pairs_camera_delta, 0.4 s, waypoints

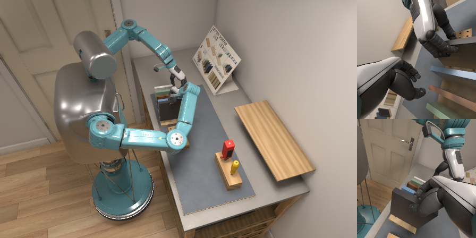R -44 -93 1394, -37 64 67, -20 -76 62, 11, tips 15 34 124, 20 59 125, 4 59 125. L -7 -197 1474, -7 57 82, -92 -36 17, 29, tips 15 -25 124, 21 -69 125, 4 -69 125. Base. Camera 1219, 0 -63 -78

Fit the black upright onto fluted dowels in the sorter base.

R: position x=+0 y=+1 z=+2 rotation rx=+0.1 ry=+0.4 rz=+0.4 grip=-11 thumb thumb_x=+1 thumb_y=+20 thumb_z=-7 index index_x=+0 index_y=-12 index_z=-5 middle middle_x=+0 middle_y=-7 middle_z=-3 | L: position x=+0 y=+1 z=+0 rotation rx=-0.2 ry=+0.8 rz=+0.0 grip=-1 thumb thumb_x=+0 thumb_y=+0 thumb_z=+0 index index_x=+0 index_y=-1 index_z=+0 middle middle_x=+0 middle_y=+0 middle_z=+0 | base forward=+0 left=+0 turn_left=+0.0
